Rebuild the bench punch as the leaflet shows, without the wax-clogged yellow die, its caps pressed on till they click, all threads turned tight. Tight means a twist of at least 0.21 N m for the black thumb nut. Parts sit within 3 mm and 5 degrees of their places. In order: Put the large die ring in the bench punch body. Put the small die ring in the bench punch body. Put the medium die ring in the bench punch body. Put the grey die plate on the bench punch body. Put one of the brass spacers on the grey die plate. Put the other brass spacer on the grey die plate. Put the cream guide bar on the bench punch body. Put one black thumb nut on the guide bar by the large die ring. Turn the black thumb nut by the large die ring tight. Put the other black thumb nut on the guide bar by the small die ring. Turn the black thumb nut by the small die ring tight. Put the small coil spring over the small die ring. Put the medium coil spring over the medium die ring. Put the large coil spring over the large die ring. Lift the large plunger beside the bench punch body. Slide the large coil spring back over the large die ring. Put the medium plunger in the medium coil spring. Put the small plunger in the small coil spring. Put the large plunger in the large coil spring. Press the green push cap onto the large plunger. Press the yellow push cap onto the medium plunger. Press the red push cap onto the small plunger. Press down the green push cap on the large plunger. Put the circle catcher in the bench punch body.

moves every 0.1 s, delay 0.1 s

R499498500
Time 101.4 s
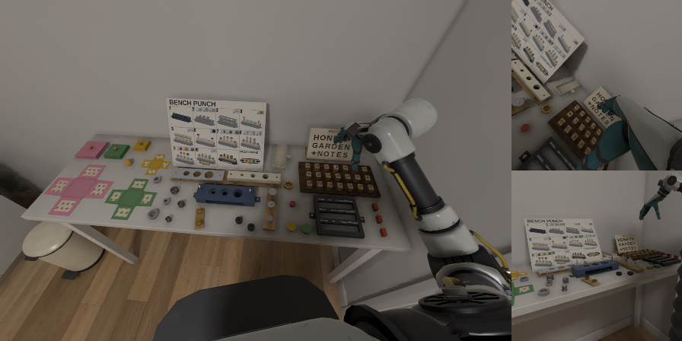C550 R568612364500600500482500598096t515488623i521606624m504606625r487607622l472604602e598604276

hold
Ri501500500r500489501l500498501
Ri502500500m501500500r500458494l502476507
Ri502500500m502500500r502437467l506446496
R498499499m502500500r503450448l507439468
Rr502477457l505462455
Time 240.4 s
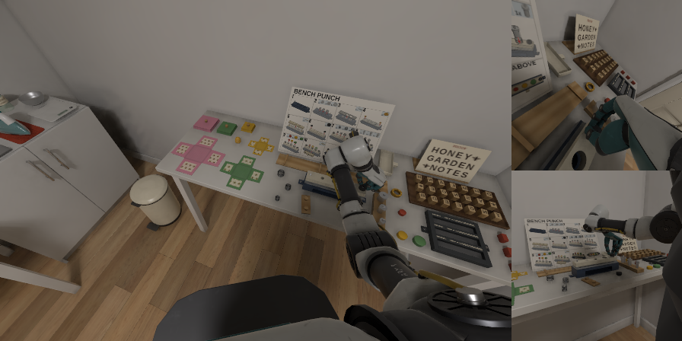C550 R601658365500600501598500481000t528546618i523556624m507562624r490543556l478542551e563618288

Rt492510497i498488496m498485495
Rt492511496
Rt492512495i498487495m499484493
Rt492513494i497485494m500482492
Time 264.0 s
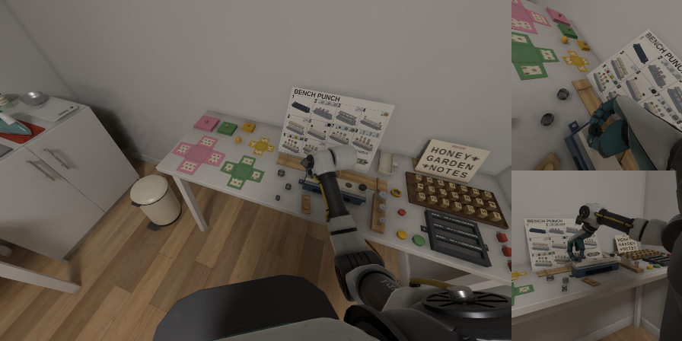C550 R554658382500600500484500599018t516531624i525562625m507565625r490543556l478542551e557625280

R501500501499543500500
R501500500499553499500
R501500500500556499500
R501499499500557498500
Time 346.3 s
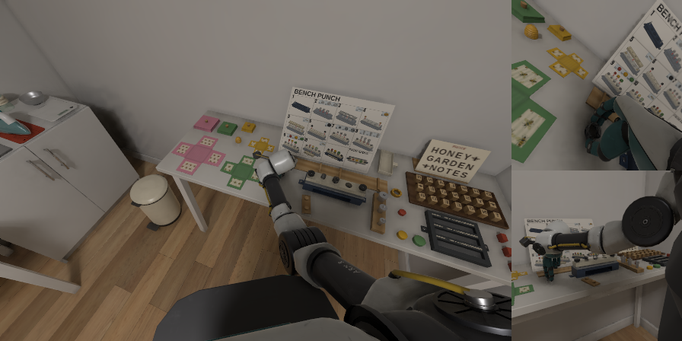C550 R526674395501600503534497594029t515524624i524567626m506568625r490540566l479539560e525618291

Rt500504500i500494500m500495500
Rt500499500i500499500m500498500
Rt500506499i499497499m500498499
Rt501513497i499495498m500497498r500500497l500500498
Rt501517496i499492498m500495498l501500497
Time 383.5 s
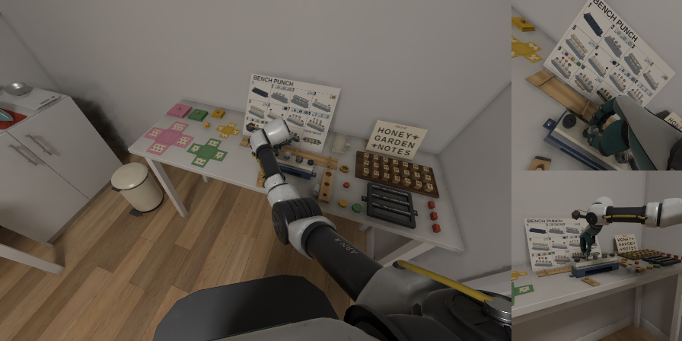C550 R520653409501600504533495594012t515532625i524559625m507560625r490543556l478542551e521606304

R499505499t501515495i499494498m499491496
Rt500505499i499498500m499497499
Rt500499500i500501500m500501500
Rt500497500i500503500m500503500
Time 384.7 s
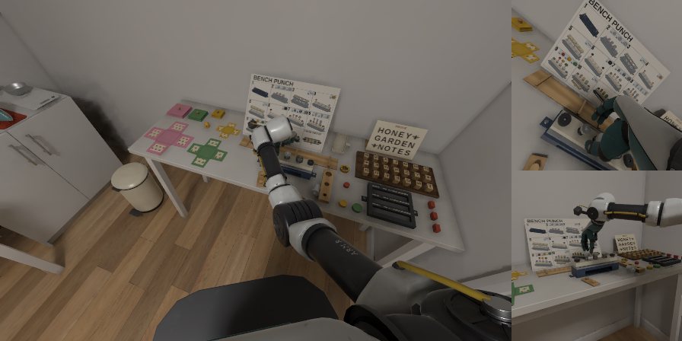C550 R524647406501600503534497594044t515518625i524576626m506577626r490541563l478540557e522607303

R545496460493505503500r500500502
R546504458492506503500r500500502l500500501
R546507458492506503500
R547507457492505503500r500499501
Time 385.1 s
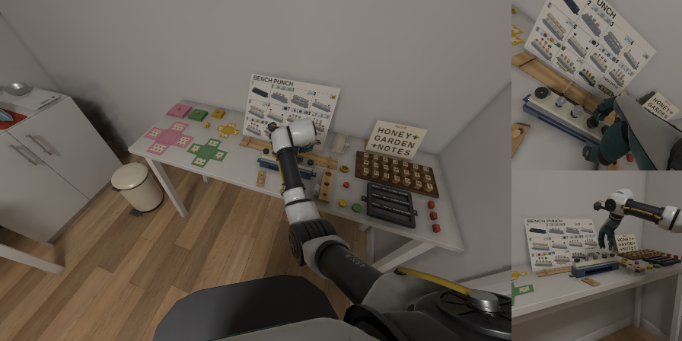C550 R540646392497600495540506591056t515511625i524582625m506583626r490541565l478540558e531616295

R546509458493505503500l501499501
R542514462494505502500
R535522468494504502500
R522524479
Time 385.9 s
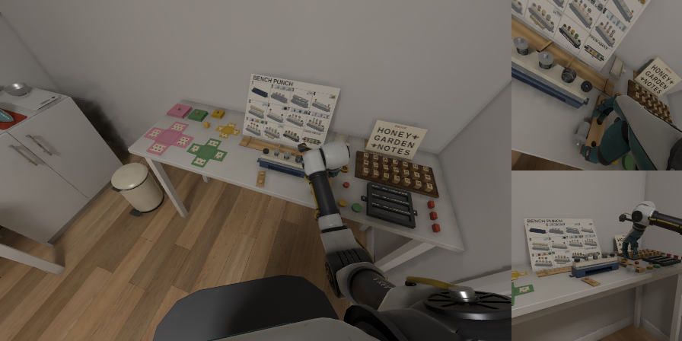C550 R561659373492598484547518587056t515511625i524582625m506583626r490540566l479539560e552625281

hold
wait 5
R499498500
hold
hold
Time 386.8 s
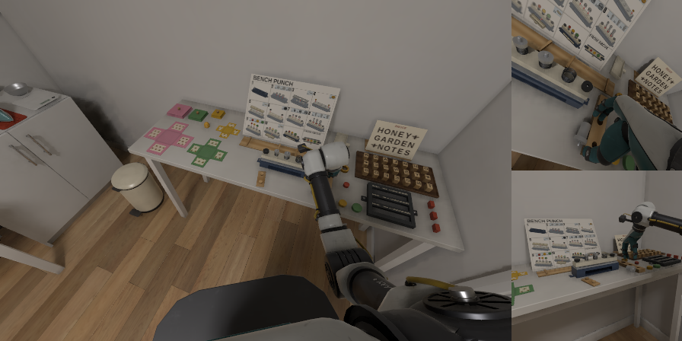C550 R561659373492598484547518587056t515511625i524582625m506583626r490540566l479539560e552625281

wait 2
Rt500498500i499504501m500495498
Rt500491500i496511501m499481489
Rt500483500i494518500m499468472
Rt500480498i494518497m500468461
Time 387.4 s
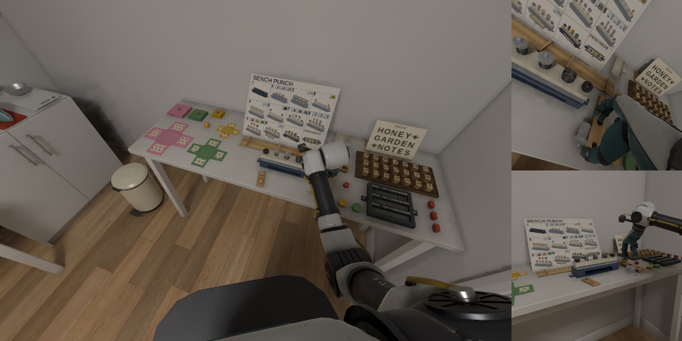C550 R561659373492598484547518587058t515508625i523588626m506575622r490540566l479539560e552625281

Ri495511497m501482463
hold
hold
Rm500500497
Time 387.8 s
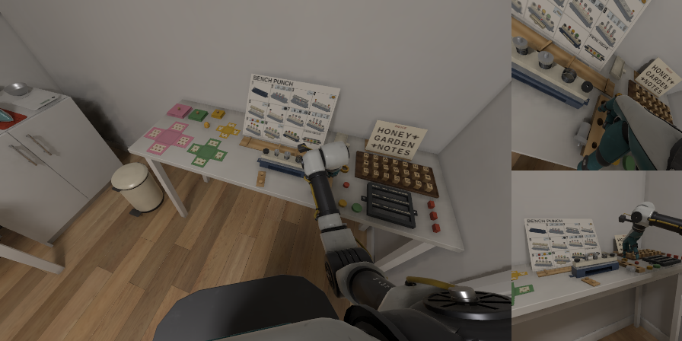C550 R561659373492598484547518587069t515489623i516603625m506544578r490540566l479539560e552625281

hold
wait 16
R499500499t500504501i499498501
R499502499t500517501i499488501
R499504498i500488501
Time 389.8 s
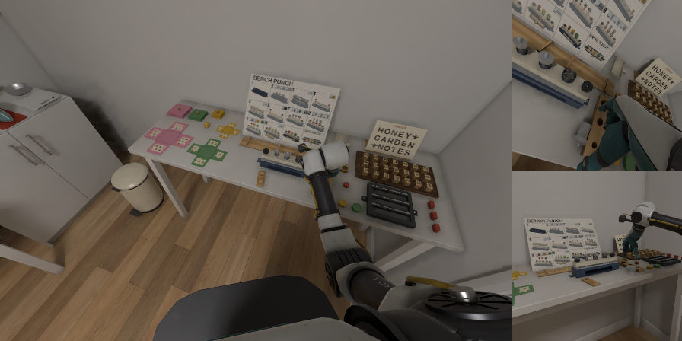C550 R561660374492598484547518587070t515489623i515603625m506544575r490540566l479539560e552625281

R499503498t500513500i500488500
R500503499500499500500t500506500i500490500
R500503499t500504500i500499500
R500503499t500510500i500496500m500500498r500500499l500500499
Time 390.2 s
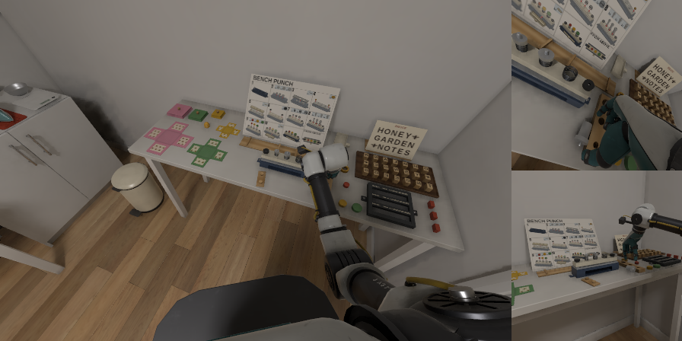C550 R561661373492598484546518587044t515506624i515587626m506544575r490540566l479539560e552625281

R499503499t500504500i500497500m500500499r500501500l500501500
R499503499t500505500i500494500r500500499l500500499
R499504499t500498500i500498500r500500501l500500501
R500504498500499500500m500500501
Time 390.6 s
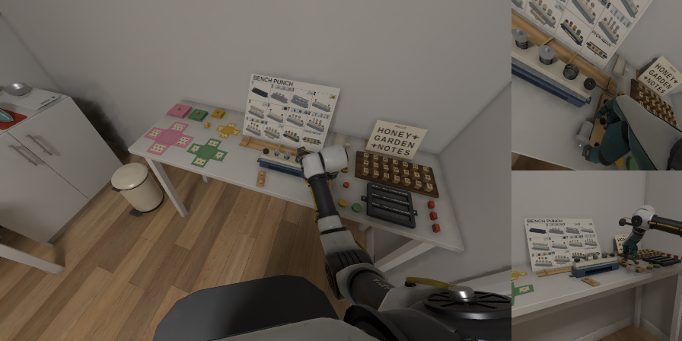C550 R561663373492598484546518587035t515513624i515583626m506544574r490540566l479539559e552625281

R500505498
R500508499
R499511499
R499513499
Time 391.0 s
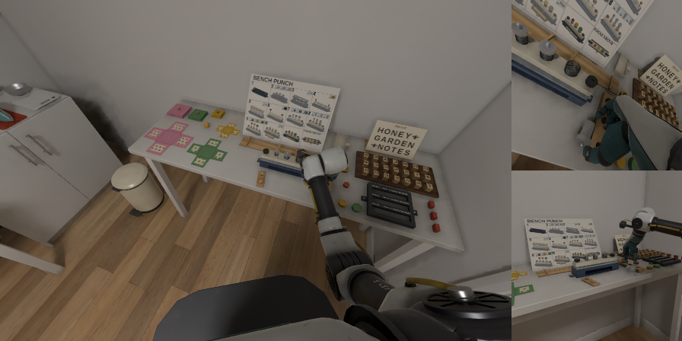C550 R561666373492598484545518587037t515511624i515582626m506544574r490540567l479539560e552626280

R499511499t500505500i500496500
R499507499
Rt500505500i500495500
Rt500504500i500495500
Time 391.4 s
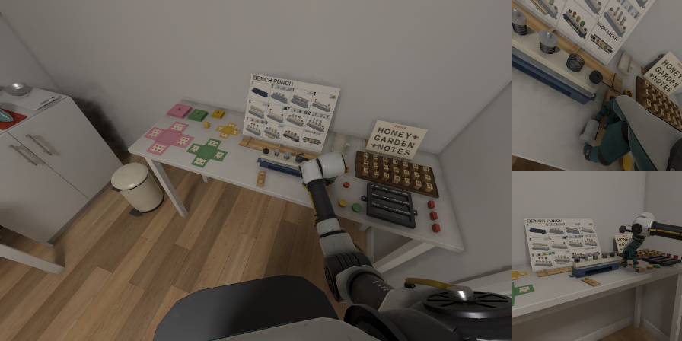C550 R561671373492598483545518587032t515514624i515579626m506544574r490540567l479539560e551626279

Rt500504500i500494500
Ri500494500
Rt500499500i500497500
Rt501505499i501493498m500500499r500500499l500500499
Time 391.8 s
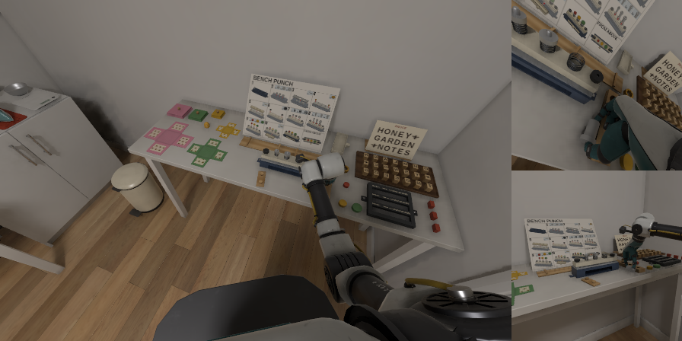C550 R561671373492598484545518587026t515518624i515575626m506544574r490540567l479539560e551626279

Rt501512498i501487497m500500497r500500497l501500497
Rt501518497i502483496
Rm500500497r500500497l501501497
Rt501518497i502483497m500500497r500500497l501500497
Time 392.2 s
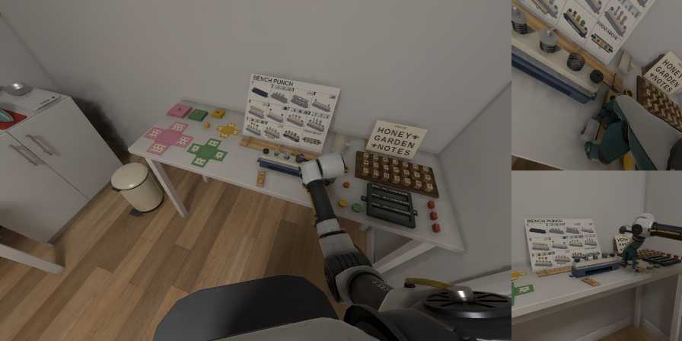C550 R561671373492598484545518587024t515519624i515573625m506544572r490540564l479539557e551626279

Ri502483496m500500497r500500497l500500498
Rm500500497r500500497l500500498
Rm500500497r500500497l500500498
hold
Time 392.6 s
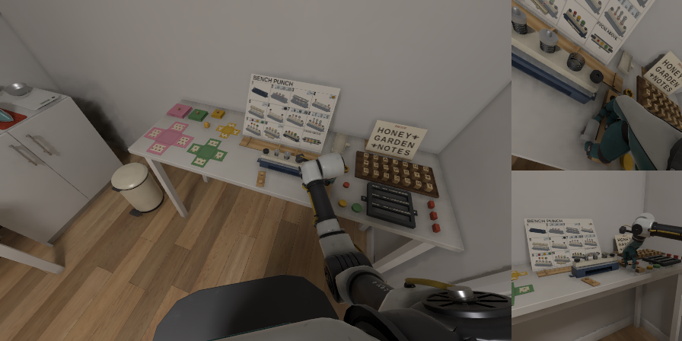C550 R561671373492598484545518587024t515519624i515573625m506544568r490540560l479540554e551626279

R498497500m500500497r500501497l500501498
R495494501
R490493503m500500497
R484493505m500501498r499501499l500501499
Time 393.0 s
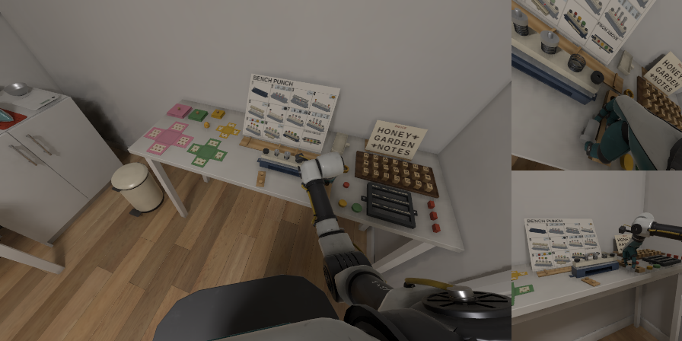C550 R560670373492598484545518587024t515519624i515573625m506544565r490541557l479541552e551626279

R480495506
R478496507
R479498507r500502499
R480499506
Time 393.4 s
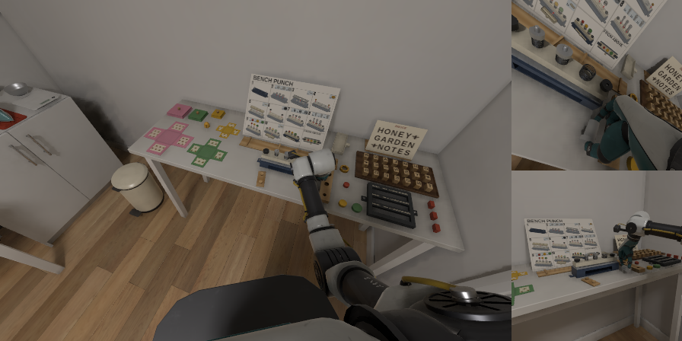C550 R553669376492598484545518587025t515519624i515573625m506545563r490541557l478541551e545625282

R485500504
R491501502
R496503500t501509499i501491499
R498501499500501500500t499500500i500499500
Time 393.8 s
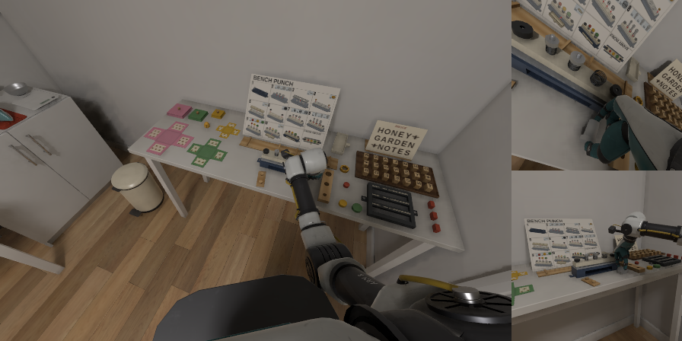C550 R548670378492598483545518587025t515519624i515573625m506545563r490543556l478541551e541624284

R499499499t500498500i500502500
R499499499500500500500t500496500i500504500
Rt500493500i500507500m500499503r500499502l500499501
Rt501495500i500507500m500499507r500500504l501497503
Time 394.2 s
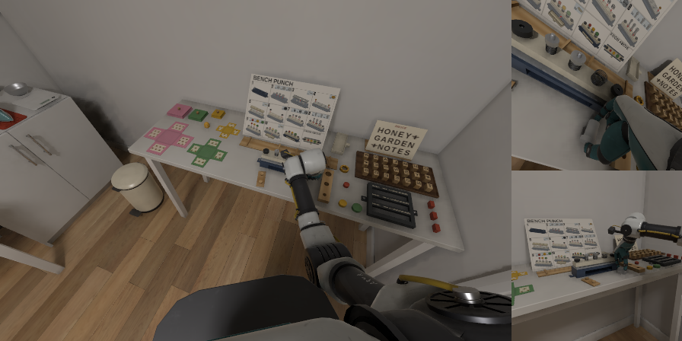C550 R548671378492598484546518587030t515516625i515576626m506545563r490543556l478541551e540624284

R500495498i500504500m500498507r500499505l501498505
R500488499t501500500m500500506r500499503
R500481500t500501500i500503500m500500505r500497504
R499476500i500501500r500498503l500500502
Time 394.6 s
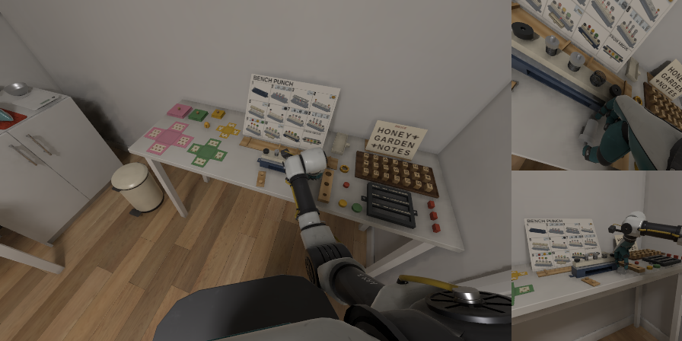C550 R548669378492598484545518587035t515512625i515581626m506543571r490542561l479539556e540624284

R499476499r500499503
R499477499r500500502l500500502
R499483499i500499500r500500502
Rl500500502
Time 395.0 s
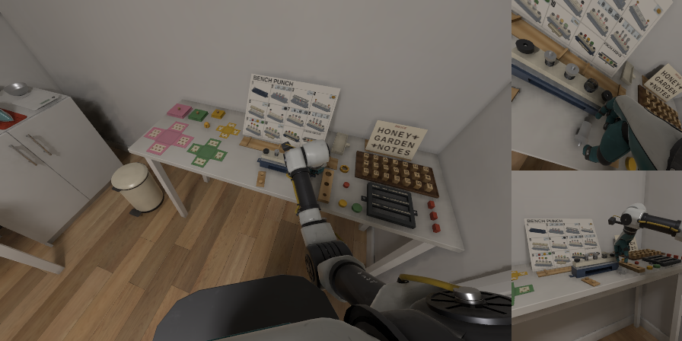C550 R548661378492598484545518587035t515513625i515582626m506543574r490540565l478539558e540624285

hold
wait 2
R499498498
R499498498500499499500t500505500i500495500
R498498498501495498500
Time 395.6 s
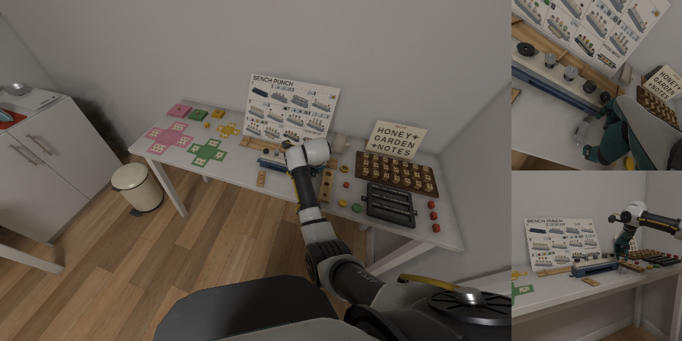C550 R548660378492598484545518587034t515513625i515581626m506543574r490540566l478539560e540623285

R498499498503490495500i500495500
R497499498505486493500t500504500i500496500
R497499498506483491500t500501500
R497498497506481491500t500507499i500492499m500500499r500501499l501500499
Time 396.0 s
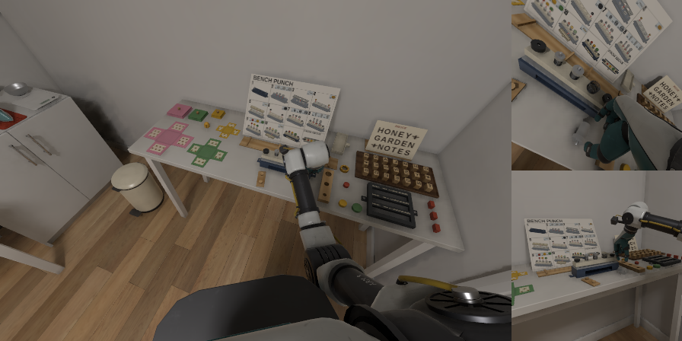C550 R548660377500599487535512593026t515518625i515575626m506543574r490540566l478539560e540625283

R497499497505480490500t500503499i500496499m500500501r500501500l501500500
R497499497505481490500t500509498i501491498m500500498r500500499l500500498
R497499497506481491500t499499500i499503500m500500501r500500501l500500501
R497499497506481491500i499504501l500500501
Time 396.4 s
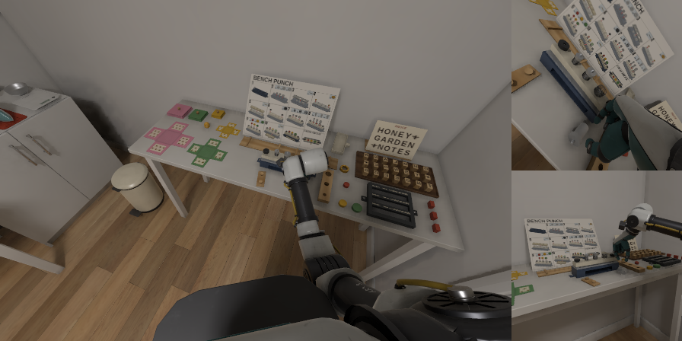C550 R548660377515599496511503599015t516525623i516567624m506543573r490540565l479539559e539627278

R498499497506481491500
R498500497506481491500t500498501
R498499497506481491500
R498500497505481491500
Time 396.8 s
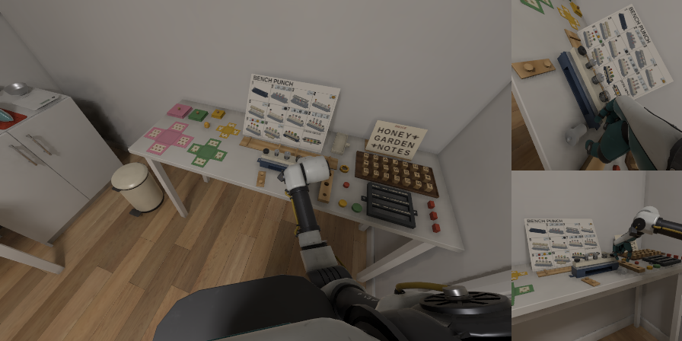C550 R547660377526596509486495599022t515521624i515573626m506543574r490540566l479539560e540629272

R498499497505481490500
R498500497505481491500
R498499497506481491500
R498500497506481491500
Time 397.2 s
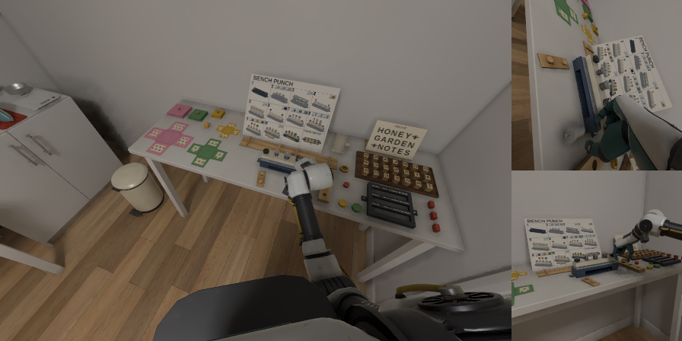C550 R547660377534591522461492592022t515521625i515573626m506543574r490540566l479539560e542631267

R499500496506481491500
R499500496505481491500
R499500497506481491500
R499500498506481491500
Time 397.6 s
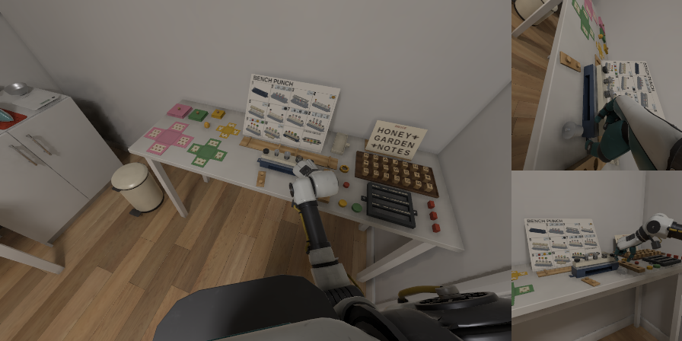C550 R547661376537585538438492578022t515521625i515573626m506543574r490540566l479539560e546632263

R499501497505481491500
R499500497505481490500
R499500497506481491500
R499500497506481491500
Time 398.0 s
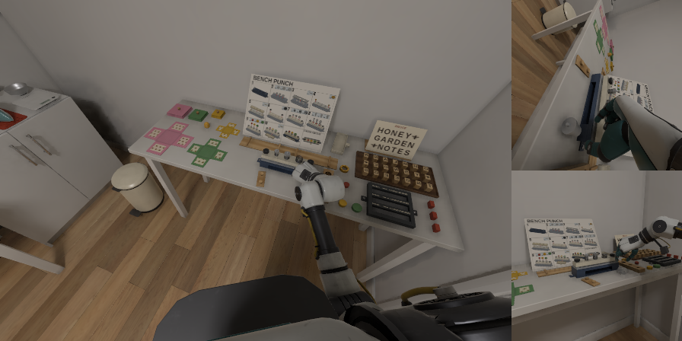C550 R547661376536577553420495560022t515521625i515573626m506543574r490540566l479539560e550632260

R500501497504484493500
R499505498503490495500
R499507498501495497500
R498506498
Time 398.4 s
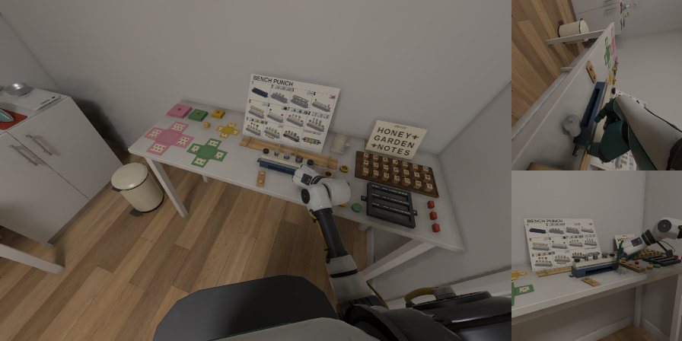C550 R547662376531571563411500545022t515521625i515573626m506543574r490540566l479539560e556632258

R498502499500499500500
hold
hold
hold
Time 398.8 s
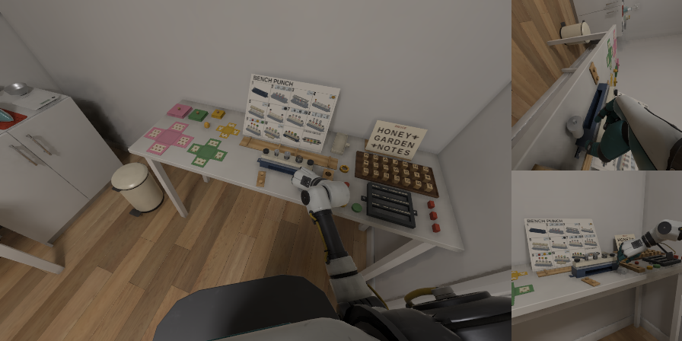C550 R546664375531571564410500544022t515521625i515573626m506543574r490540566l479539560e556632257

R499505500
R499511500
R499517500
R499518499
R499517499
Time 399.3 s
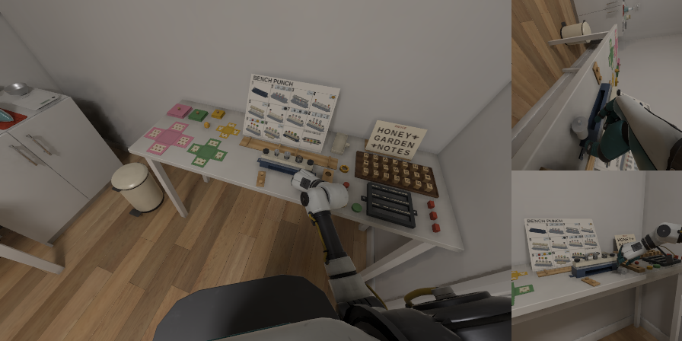C550 R546667375531571564410500544022t515521625i515573626m506543574r490540566l479539560e555632257

R498514499t500506500i500494500
R499509500
R499503500t500506500i500494500
Rt500505500i500494500
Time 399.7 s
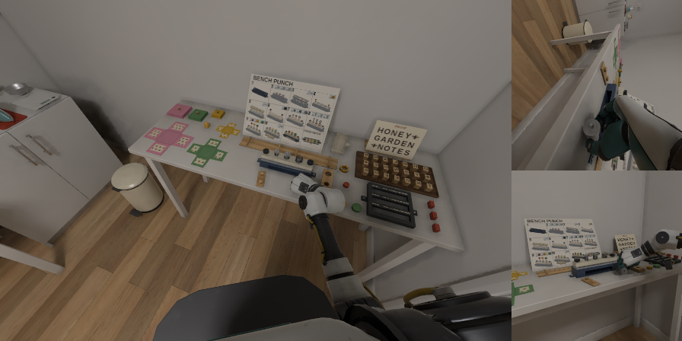C550 R546673375531571564410500544016t515525625i515569626m506543574r490540566l479539560e554632257

Rt500500499i500494500
Rt500499500i500494500
Rt501508498i501493498m500500499r500500499l500500499
Rt501517496i502487495m500500497r500500497l501500497
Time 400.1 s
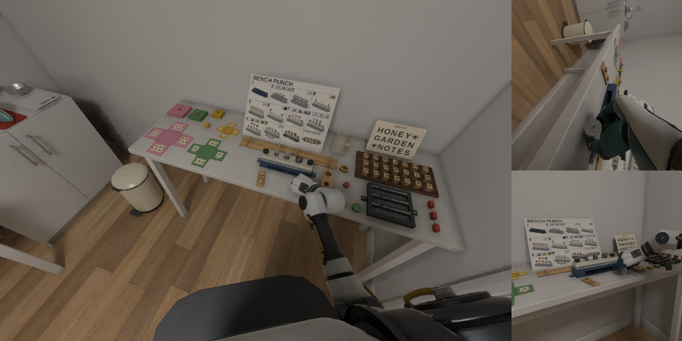C550 R546674375531571564410500544013t515526624i515564626m506543574r490540566l479539560e554632257

Rt502524493i503482493
Rt502522493m500500497r500500497l501500497
Ri503481493m500500497r500500497l501500497
Rm500500497r500500497
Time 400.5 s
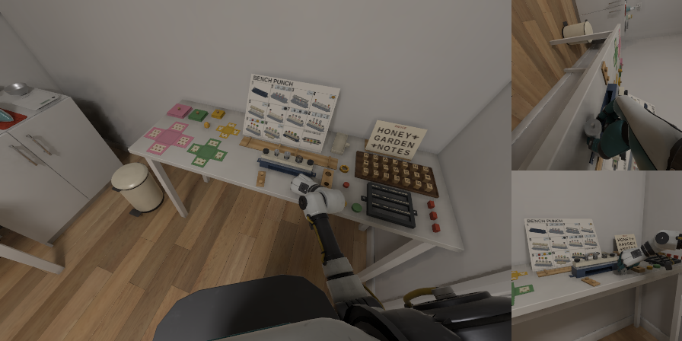C550 R546674375531571564410500544009t515529624i515563625m506544571r490540563l479539557e554632257

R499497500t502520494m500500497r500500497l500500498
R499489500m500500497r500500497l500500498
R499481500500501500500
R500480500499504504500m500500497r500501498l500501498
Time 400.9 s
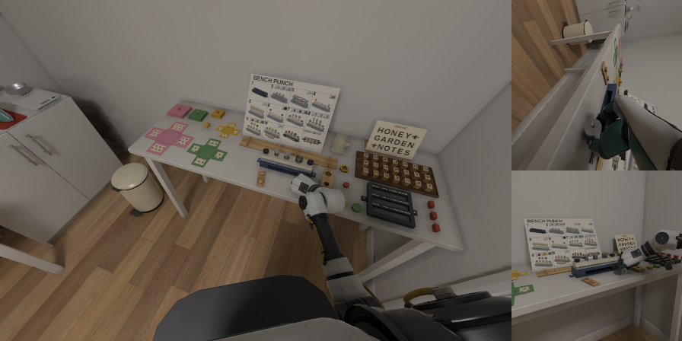C550 R546673375531571563410500544010t515529624i515563625m506544568r491540559l479539554e554632257

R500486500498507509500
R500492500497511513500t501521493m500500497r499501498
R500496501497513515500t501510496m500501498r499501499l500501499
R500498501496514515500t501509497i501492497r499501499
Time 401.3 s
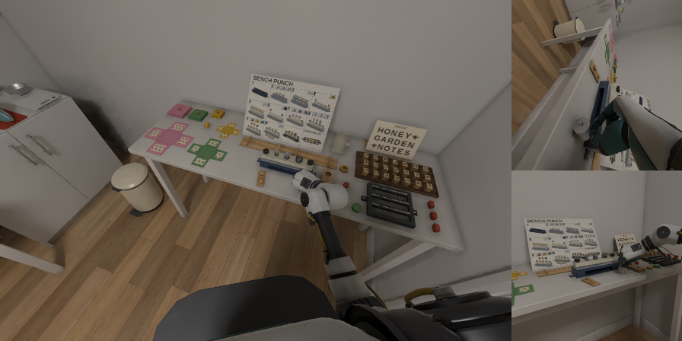C550 R547668375529575559414493551000t516541621i517551621m507544564r490541557l479540552e555632257

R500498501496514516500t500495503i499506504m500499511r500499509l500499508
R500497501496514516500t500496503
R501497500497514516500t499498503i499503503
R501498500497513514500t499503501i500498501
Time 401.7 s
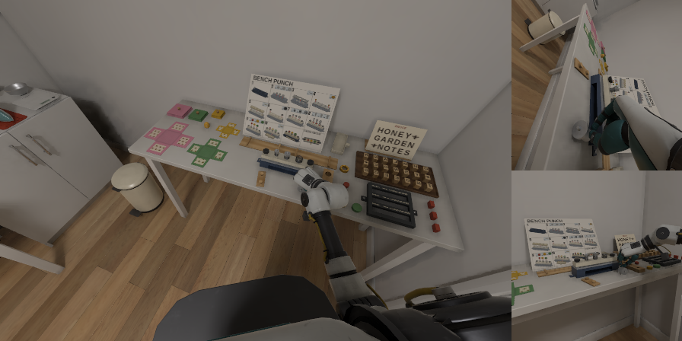C550 R547668376522584550428479566000t515538623i516555625m507543572r490540564l479539558e556632258

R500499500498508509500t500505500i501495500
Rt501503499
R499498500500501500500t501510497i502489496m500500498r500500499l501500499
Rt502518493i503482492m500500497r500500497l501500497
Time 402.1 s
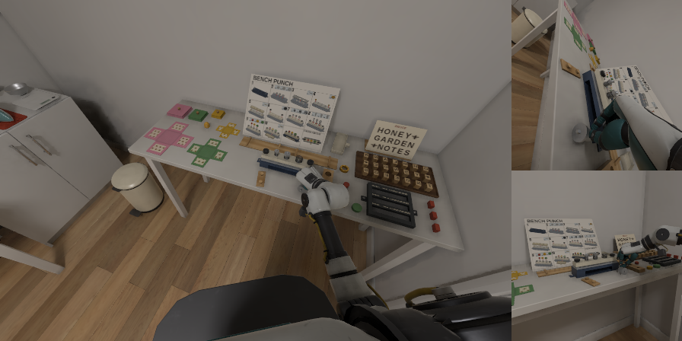C550 R547668376516588545439473575000t515540624i517553626m507543574r490540566l478539560e556632258

Rm500500497
Rt501508498i501493498m500500497r500500497l501500497
R499496500t501504498i501497498l500500499
R499493500t501493500i500507501m500500501r500500501l500500501
